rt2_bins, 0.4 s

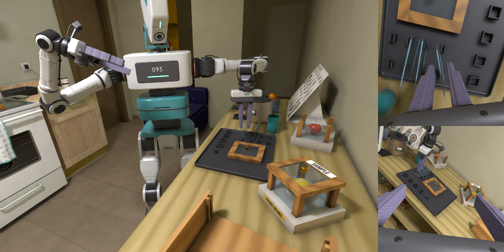R 372 -87 371, 0 92 -39, 94 14 32, 128. L 265 394 68, 7 -1 -100, -11 -99 0, 22. Base. Camera 1119 136 446, -92 0 -39, 2 100 -6

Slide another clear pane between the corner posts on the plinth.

0 128 128 128 128 128 128 0 128 128 128 128 128 128 255 128 128 128
